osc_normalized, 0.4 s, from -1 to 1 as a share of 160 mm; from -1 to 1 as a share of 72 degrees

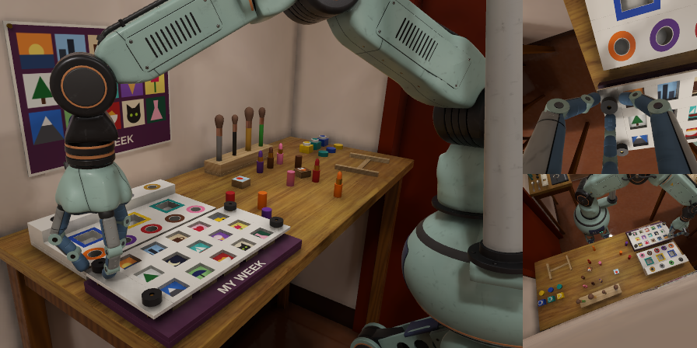R 362 505 57, 1 1 -100, -71 -71 -1, 32, tips 0 -24 146, 21 12 147, -21 13 147. Base. Camera -95 795 370, 51 -79 -33, -83 -55 4

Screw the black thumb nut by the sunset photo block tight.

[0.011, 0.001, -0.007, 0.000, 0.000, -0.027, 0.72, 0.000, 0.045, 0.001, -0.038, -0.016, 0.000, 0.042, -0.026, -0.003, 0.000, 0.000, 0.000]
